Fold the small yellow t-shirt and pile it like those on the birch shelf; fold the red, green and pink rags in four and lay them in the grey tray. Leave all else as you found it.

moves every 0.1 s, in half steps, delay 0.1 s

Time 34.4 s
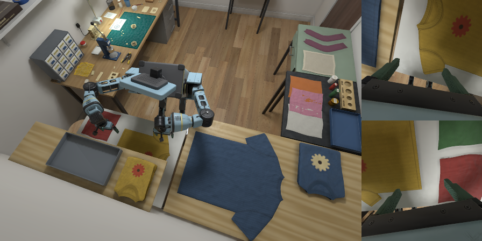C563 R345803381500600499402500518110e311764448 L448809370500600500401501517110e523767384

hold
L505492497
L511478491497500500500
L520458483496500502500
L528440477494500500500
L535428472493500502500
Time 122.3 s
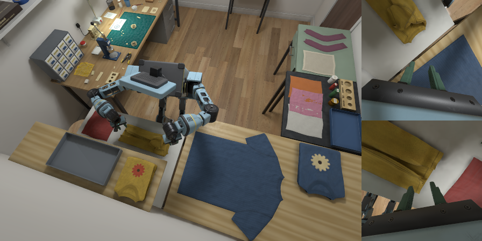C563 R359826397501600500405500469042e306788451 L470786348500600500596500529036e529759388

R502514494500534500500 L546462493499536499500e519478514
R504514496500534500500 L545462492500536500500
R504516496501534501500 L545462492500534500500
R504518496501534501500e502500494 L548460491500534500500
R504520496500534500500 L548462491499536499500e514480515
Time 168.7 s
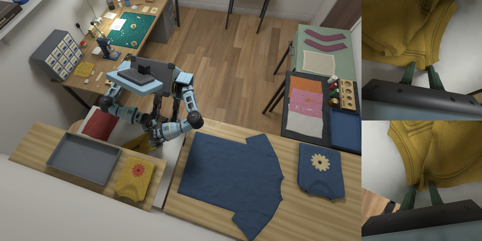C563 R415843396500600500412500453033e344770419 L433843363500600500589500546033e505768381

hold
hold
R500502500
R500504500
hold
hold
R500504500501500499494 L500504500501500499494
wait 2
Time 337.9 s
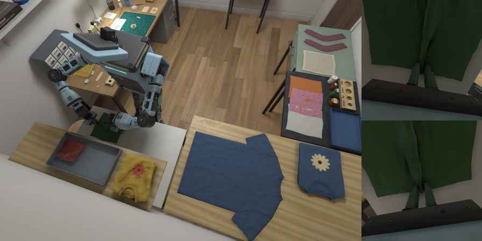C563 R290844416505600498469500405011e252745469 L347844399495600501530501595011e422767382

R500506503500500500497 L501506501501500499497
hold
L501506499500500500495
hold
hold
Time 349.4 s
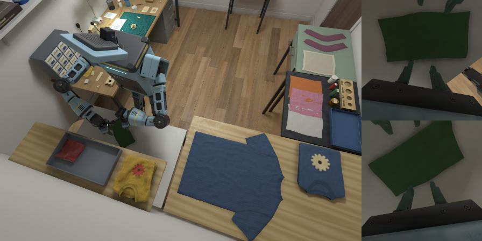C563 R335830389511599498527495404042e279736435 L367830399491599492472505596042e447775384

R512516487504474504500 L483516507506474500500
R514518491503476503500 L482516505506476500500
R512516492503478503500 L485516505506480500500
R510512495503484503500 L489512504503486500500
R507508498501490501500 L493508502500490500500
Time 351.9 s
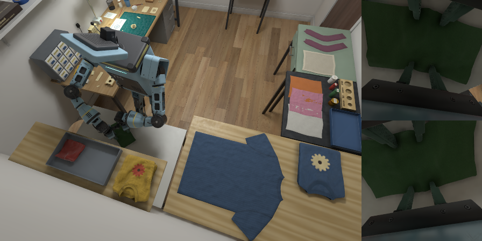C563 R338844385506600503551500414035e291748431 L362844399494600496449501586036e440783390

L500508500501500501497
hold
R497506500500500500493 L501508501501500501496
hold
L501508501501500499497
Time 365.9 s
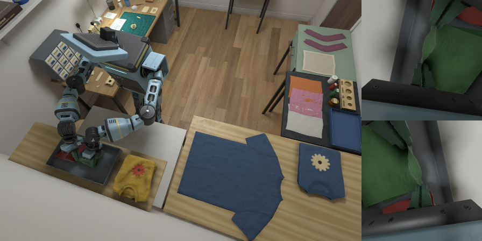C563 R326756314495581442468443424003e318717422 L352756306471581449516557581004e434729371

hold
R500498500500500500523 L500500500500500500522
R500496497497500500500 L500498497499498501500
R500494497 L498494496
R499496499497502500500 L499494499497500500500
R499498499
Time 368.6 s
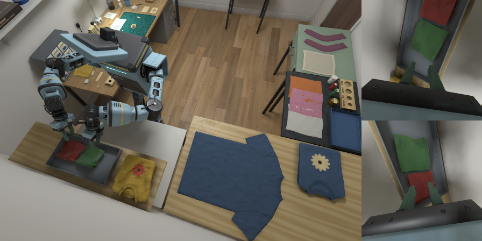C563 R326728340496588452469453417036e298691435 L367728327476588459521546586037e445715372

R499494526508498499500 L518494519
R499498513 L509498508504500498500
hold
R500498500501500499500 L499498501
hold
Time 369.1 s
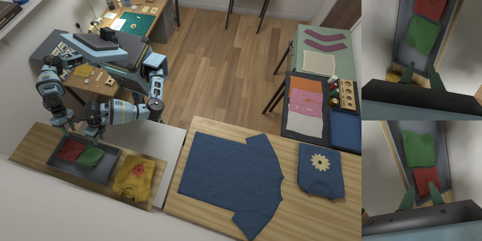C563 R325726345496590456470457415036e295689438 L371727331479590463522542588036e447714372

L500500500
B500501501
B495504505
B486509513
B475516523
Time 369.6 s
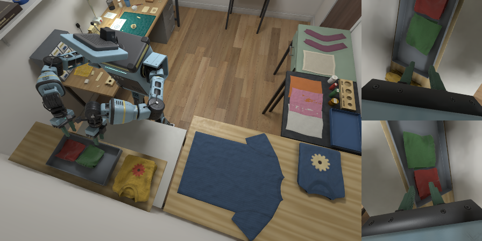C563 R329727344498590457471459414036e299689438 L375727332480590462521541589036e452713374

B466522532
B458526539
B452529544
B449532547
B448532548
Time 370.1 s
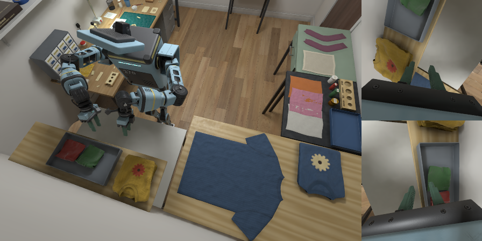C563 R373727354504590457484458411036e328689441 L420727348485590460507542591036e489713401

B449531548
R499500501 B452529545
B458527540
B465522533
B474517525
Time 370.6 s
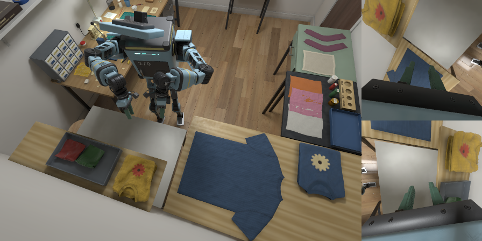C563 R417726372510590458498458409036e358689450 L464726374491590457493542590036e523713436

B484510516
B493504507
B500503505
B505506511
B507510522
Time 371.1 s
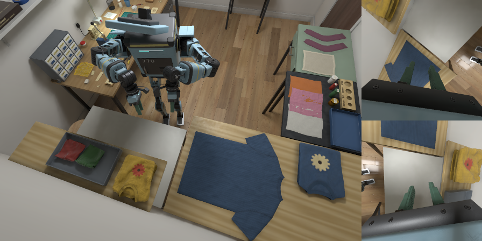C563 R426726375513590458502458409036e365689450 L473727378494590457489542590036e531713443

B509515531
B511519540
B513523548
B515527555
B517530561
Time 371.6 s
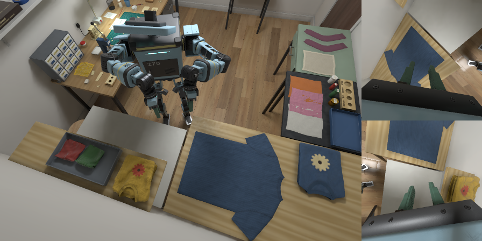C563 R456726369518590461514458410036e382689438 L502727379500590457477542588036e547713450

B518533567
B519535572
B520537576
B521538579
B521539581
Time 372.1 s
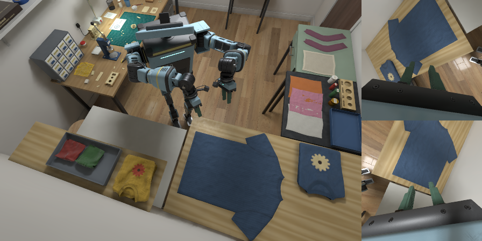C563 R515726371528590467537458417036e424689418 L557727393511590458455542579036e581713472

B522540582
B522540582
B521539581
B520538578
B520536575
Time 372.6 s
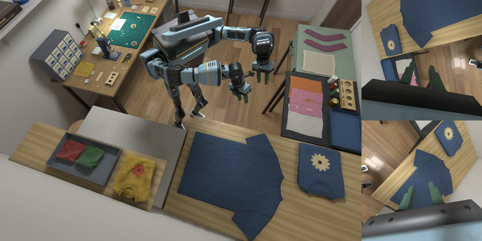C563 R586727395537590478563458434036e489689410 L618727430524590464431542559036e616713517

B519534571
B518532566
B517529560
B515525553
B513522546
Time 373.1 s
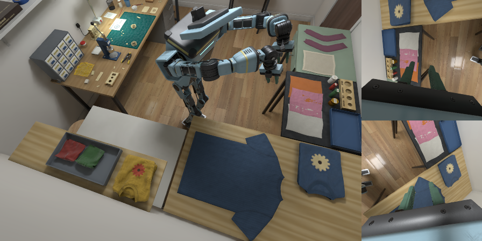C563 R629727426541590487577458451036e532689418 L653727468532590471419542541036e629713551

B510518538
B508514529
B506509520
B504505511
hold
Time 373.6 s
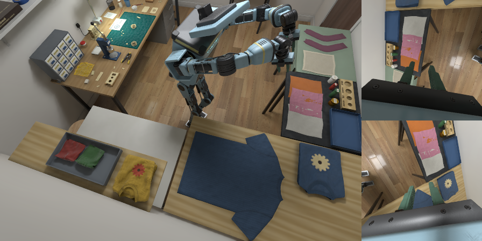C563 R645726442542590491581458459036e549689424 L664727486534590474415542533036e633713566

hold
hold
hold
hold
hold
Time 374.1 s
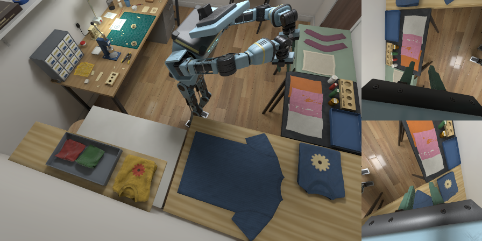C563 R644726442542590492581458459036e548689423 L663727485535590474415542533036e632713566

hold
hold
B501501500
B505503499
B512507497
B520511495
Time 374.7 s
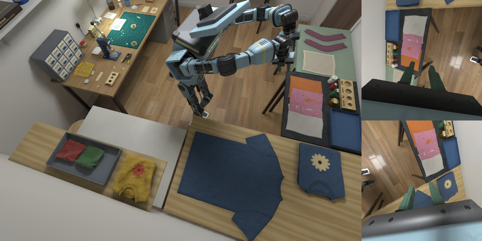C563 R646726442543590491581458459036e551689423 L665726485535590474416542533036e635713566

B527515494
B533518493
B539521492
B544524490
B548527489
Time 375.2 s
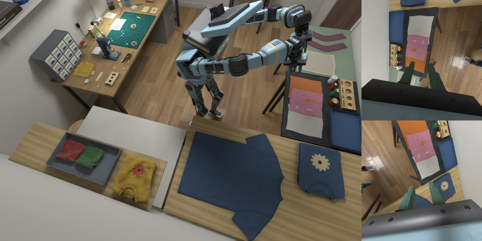C563 R663726438542590490580458457036e564689422 L683727480534590473416542535036e652713563

B552529489
B556530488
B559532487
B561533486
B563534486
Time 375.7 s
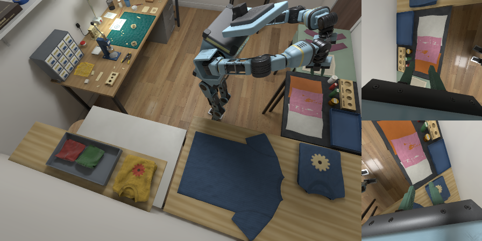C563 R693726429542590488578458453036e593689418 L715727471533590472418542539036e687713555

B563534486
B563534486
B561533487
B559532487
B557531487
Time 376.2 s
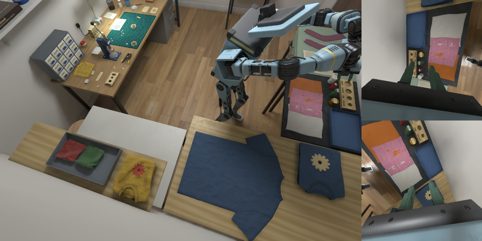C563 R730726417541590486575458449036e632689411 L755727457531590470420542544036e734713541

B553530488
B549527489
B545524490
B539521492
B533519493
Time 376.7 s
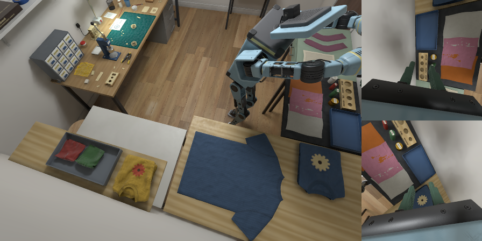C563 R755727407540590485573458446036e658689405 L782727446530590469422542547036e765713531

B527516494
B521512495
B514508497
B507504498
hold
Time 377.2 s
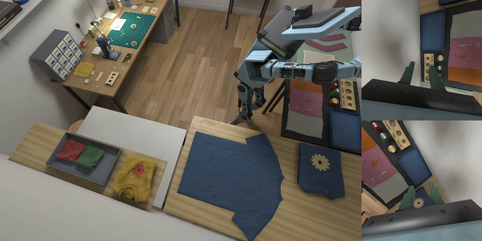C563 R765727403540590484572458445036e667689403 L792727442529590468423542548036e776713527

hold
hold
hold
hold
hold
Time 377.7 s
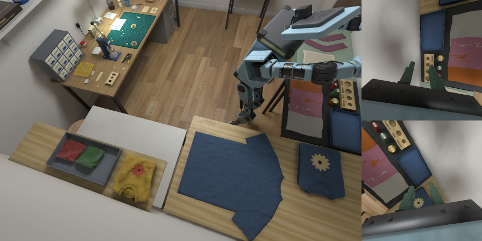C563 R765726403540590484572458445036e667689403 L792727442529590468423542548036e776713527

hold
R496502502 L499502501
R488510508501504501500 L495510506501504501500
R477522514503508503500 L489522512503510503500
R460536524506514505500 L483536519506516505500
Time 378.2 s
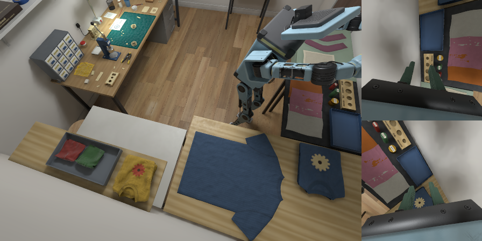C563 R762729404539591484571459442036e665689401 L791729443527591468424541551036e777715529

R445548532506518508500 L479548524507520507500
R437558538508520509500e472492481 L475556526508522509500
R437562541510520509500e476492484 L473562524508524509500
R439564545510522509500 L473564522510524509500
R441566546509522511500 L476566519510524509500
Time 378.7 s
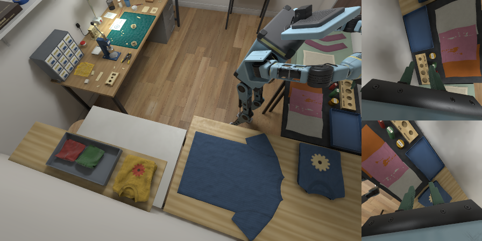C563 R746744414529594484561469427036e659687396 L784744449514595471434531569036e779724535

R442566545509524511500 L478564513509526508500
R443568546510526509500e498504496 L481568510509528508500
R446568549509526508500e501500501 L479570506509530505500
R448568550509528508500e507502504 L480570504511532502500
R448570553510530506500e512506505 L483572501511532502500
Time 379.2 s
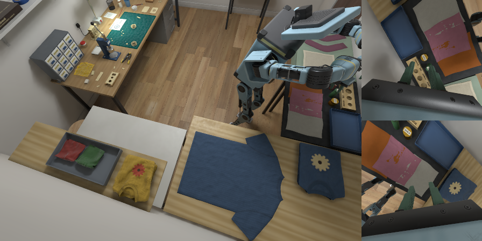C563 R731763427518597486543480412036e659688395 L778763451502598478454520586036e780732537

R449572551510532506500 L483572498510532501500
R454572552509532505500 L484572497510532501500
R458576554510530506500 L484576497510532501500
R465576552510530506500 L486576495510532501500e495524482
R469574550509530505500 L484574494510532501500e493522481
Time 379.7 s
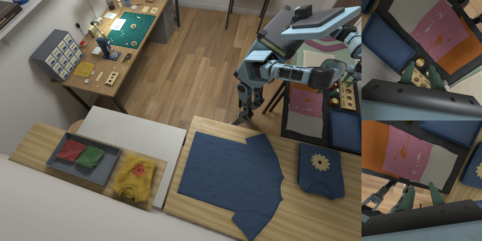C563 R719783441510599491517490402036e665693398 L774783450495599488482511598036e778740533

R473576551507530504500 L485576490508530499500e491526476
R475576553507530504500e544532528 L485578487505530497500
R479578551507530504500e544538528 L483578483507530495500
R483576549509530502500e541542529 L485576481507530495500
R489578543509530502500 L486578482505530497500
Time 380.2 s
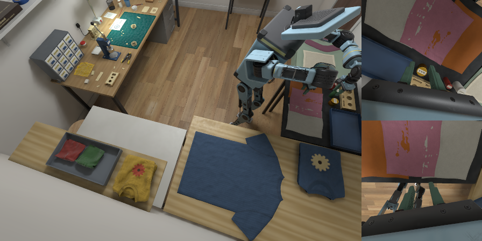C563 R713804454505600496489497401036e677703405 L770804446495600497511503599036e775748525

R493578532507528501500 L489580485505528497500
R497580521504522501500 L492580488504520496500
R499578513503512503500 L495576490501512496500
R501570508501506501500e513570501 L495570493499508499500
R500560506501506501500e505568494 L497562495499506499500
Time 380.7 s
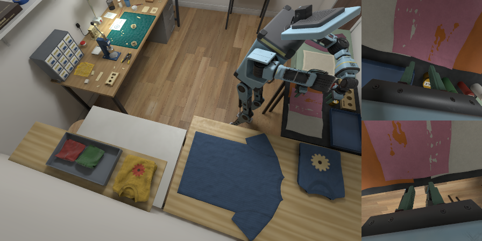C563 R712825460502600499473500404036e684720409 L768825443497600501528500596036e770757519

R500544503e500554494 L497546497
R500530500500502500500e498536496 L500528500499502499500
R500514500e499520499 L501512499
hold
hold
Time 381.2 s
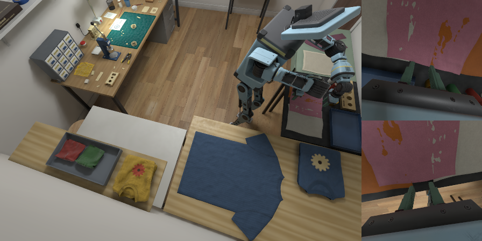C563 R712832460502600500471500404036e684729408 L768832443498600500530500596036e769760518

hold
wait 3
R499500499
L499500499
hold
hold
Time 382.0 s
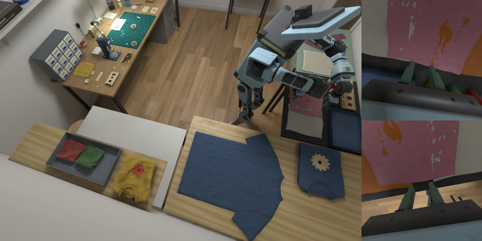C563 R712832460502600500471500404036e684728407 L768832443498600500530500596036e768760517

hold
R501504501500500500496 L500504503500500500496
R503510503500500500488 L500508506500500500488
R506516505e504520504 L500516506
R509520505499500499493e501528501 L502520507501500501494
R510522504e499534501 L502522507
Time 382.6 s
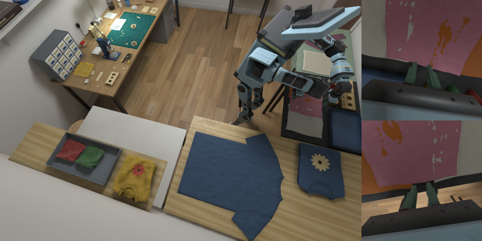C563 R713834461502600500471500404018e684733408 L768834444498600501530500596019e768762518

R509518502e497530500 L502518504499500501497
R506516502 L500516506
R503512503500500497500 L502512504
hold
R500502500500500500497 L500502500
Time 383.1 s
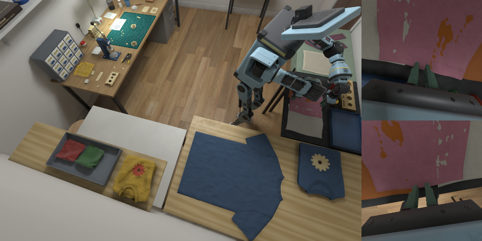C563 R715838461503600499471500404017e684737408 L768838445497600501530500596015e768763519

hold
hold
hold
hold
R500510500e497514500 L500510500
R500520500e494528498 L500522500
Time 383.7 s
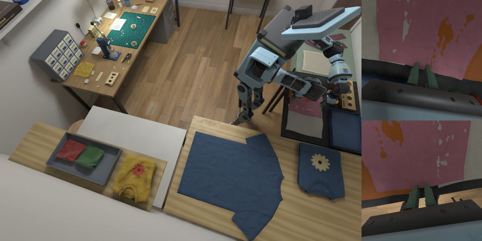C563 R715839461503600499471500404014e684738408 L768839445497600501530500596015e767763519

R500524500e493534496 L500526500
R500520500e493530496 L500520500
R500512500 L500510500
R500504500
hold
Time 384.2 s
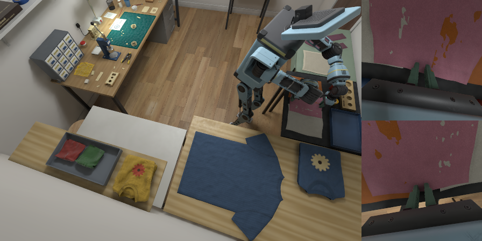C563 R715843461503600499471500404014e682744408 L768843445497600501530500596015e766765518

hold
R500502500 L500502500
R500506500
hold
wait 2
R500502500
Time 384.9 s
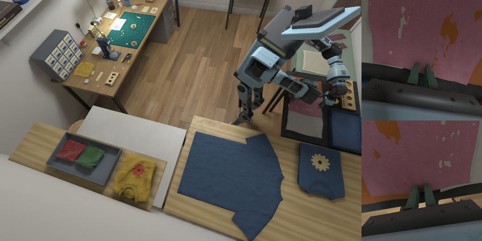C563 R715844461503600499471500404014e682745408 L768844445497600501530500596015e766766518

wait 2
R500504500 L500502500
R499504499 L499502499
R498502493 L498502493
R495504488 L495500488
R495504482 L493500483500500500497
R494504479 L495500482500500500492
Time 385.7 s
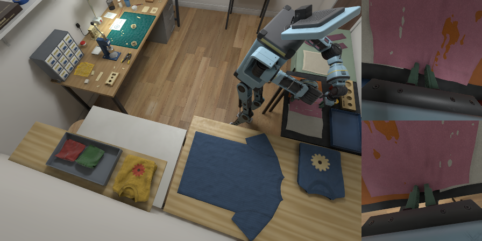C563 R714844460503600499471500404014e681744406 L768844444497600501529500596015e765766516

R493504481 L496500483
R495504482 L496502486500500500510
R496504486 L498500490
R498502490 L498498496
R500492494 L500490500
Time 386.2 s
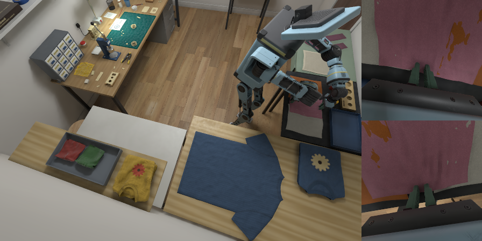C563 R713844457503600500471501404014e680744404 L767844440497600501529500596015e764766513

R500480497499500499512 L501480501500500500511
R503480505 L503480505
R504490511500500500519 L504488511500500500511
R504498511 L504498511
R503502508 L503502508
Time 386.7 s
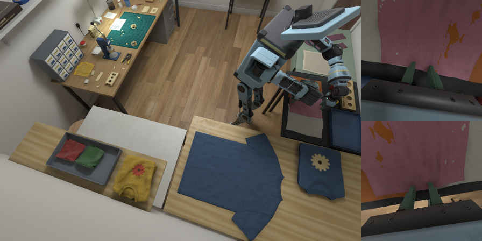C563 R713841458504600499471500404037e680742404 L767840441497600501529500596037e765764515

R502502507
R500502503
hold
hold
R502502504500500500497 L505504507500500500494
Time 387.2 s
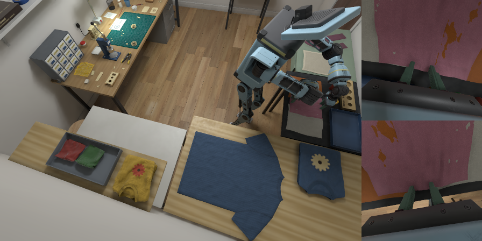C563 R714841459504600499471500404037e681743405 L767841442497600501529500596037e766765516

R503504508 L507506514
R502506510 L507508514
R502508507 L502510510
R500510503 L500512506
R500512500 L500512503
